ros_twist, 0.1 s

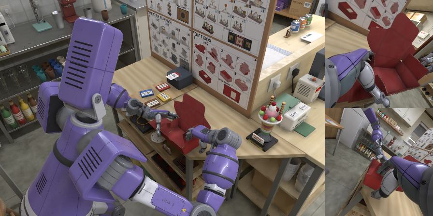R 459 -133 944, 0 29 -96, 0 96 29, 60, tips 15 9 124, 24 85 125, 6 84 126, -10 40 66. L 476 55 887, -4 -90 -44, -100 2 5, 96, tips 12 25 115, 21 -121 114, 4 -120 115, -13 -118 115. Base. Camera -54 -660 1800, 42 62 -66, 80 -60 -6

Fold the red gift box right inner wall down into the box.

right_twist: {linear: {x: 0.008, y: 0.003, z: 0.001}, angular: {x: 0.00, y: 0.00, z: 0.00}}
right_gripper: {position: 0.060}
right_thumb: {thumb_x: 0.000, thumb_y: 0.000, thumb_z: 0.000}
right_index: {index_x: -0.004, index_y: -0.009, index_z: 0.001}
right_middle: {middle_x: 0.000, middle_y: -0.010, middle_z: -0.009}
right_ring: {ring_x: 0.000, ring_y: 0.000, ring_z: 0.000}
left_twist: {linear: {x: 0.000, y: 0.000, z: 0.000}, angular: {x: 0.00, y: 0.00, z: 0.00}}
left_gripper: {position: 0.096}
left_thumb: {thumb_x: 0.000, thumb_y: 0.000, thumb_z: 0.000}
left_index: {index_x: 0.000, index_y: 0.000, index_z: 0.000}
left_middle: {middle_x: 0.000, middle_y: 0.000, middle_z: 0.000}
left_ring: {ring_x: 0.000, ring_y: 0.000, ring_z: 0.000}
cmd_vel: {linear: {x: 0.000, y: 0.000}, angular: {z: 0.00}}
